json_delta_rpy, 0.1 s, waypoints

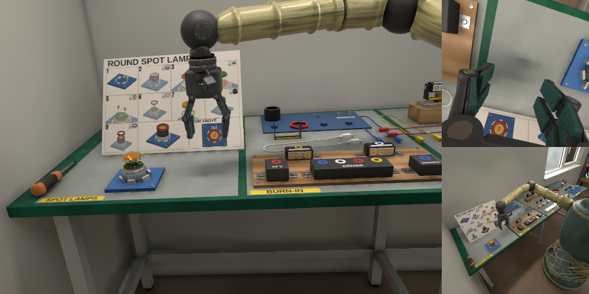R 760 64 108, 1 1 -100, 63 78 1, 72. Base. Camera 62 479 367, 79 -51 -35, -56 -82 -7

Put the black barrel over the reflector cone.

{"arm": {"position": {"x": -31.4, "y": -163.8, "z": -0.9}, "rotation": {"roll": -0.4, "pitch": 0.6, "yaw": 0.5}}, "base": {"forward": -0.1, "left": 0.0, "turn_left": 0.0}}
